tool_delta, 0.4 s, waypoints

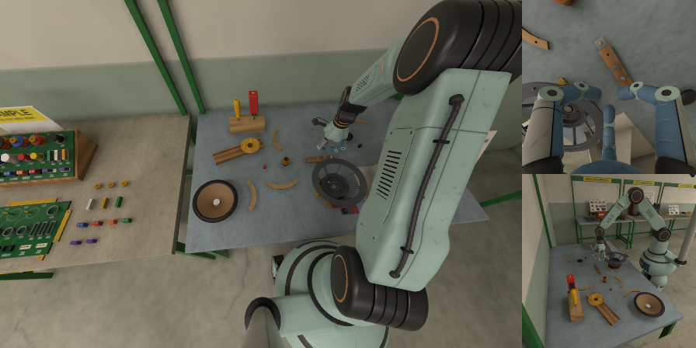R 292 624 478, -3 100 0, 85 2 52, 24, tips 0 -20 133, 18 10 133, -17 10 133. Base. Camera 751, 0 87 48, 100 0 0

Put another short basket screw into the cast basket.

R516510574498498493501t500500500i500500500m500500500 B500500500
